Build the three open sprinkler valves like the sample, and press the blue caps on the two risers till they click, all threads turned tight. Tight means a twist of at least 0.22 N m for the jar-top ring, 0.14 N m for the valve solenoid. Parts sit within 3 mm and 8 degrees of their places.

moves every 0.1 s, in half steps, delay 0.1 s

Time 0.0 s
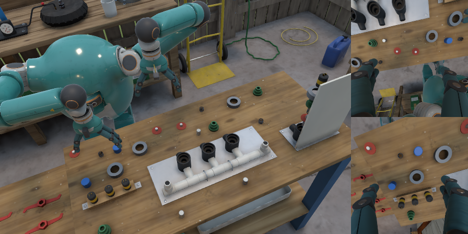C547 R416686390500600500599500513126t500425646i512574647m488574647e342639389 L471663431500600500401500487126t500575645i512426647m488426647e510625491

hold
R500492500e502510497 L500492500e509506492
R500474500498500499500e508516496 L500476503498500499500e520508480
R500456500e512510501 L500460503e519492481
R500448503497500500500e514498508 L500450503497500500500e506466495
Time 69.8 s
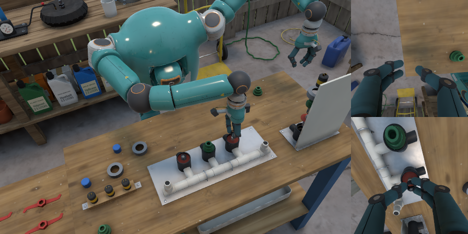C547 R535697405500600500489500599008t500488646i512512646m488514647e461645403 L620692494500600501403500477024t500521645i512480646m488480646e584611556

hold
hold
R499510498501500498500
R497518497501500496500
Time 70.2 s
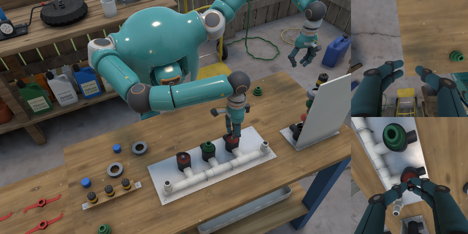C547 R535697405501600500489500599008t500488646i512512646m488514647e460646403 L620692494500600501403500477024t500521645i512480646m488480646e584611556

R497520497
R498518499
R500518500
R500514500
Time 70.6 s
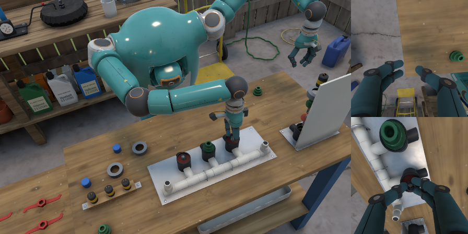C547 R535702405502600500489500599008t500488646i512512646m488514647e459649402 L620692494500600501403500477024t500521645i512480646m488480646e584611556

R500510500
R500508500
hold
hold
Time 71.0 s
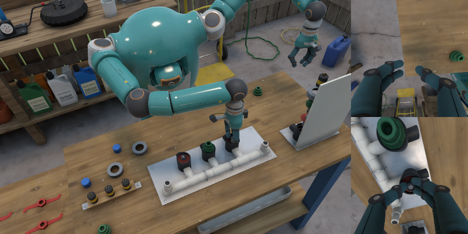C547 R535703405502600500489500599008t500487646i512512646m488513647e459649402 L620692494500600501403500477024t500521645i512480646m488480646e584611556

Rt500507497i500496498m500492497
R500500500t500503499i500499499m500497499
Rt500499500i500501500m500501500
R500498500t500498500i500502500m500502500
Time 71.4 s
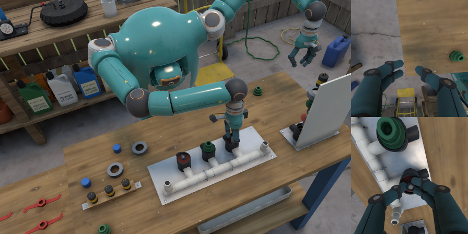C547 R535703405502600500489500599010t500486646i512512646m488514647e459649402 L620692494500600501403500477024t500521645i512480646m488480646e584611556

R500484500t500497500i500503500m500503500e499484498
R498468499t500496500i500505500m500504500
R491454494t500493500i500508501m500506500
R481446485t500495500i500505501m500504500
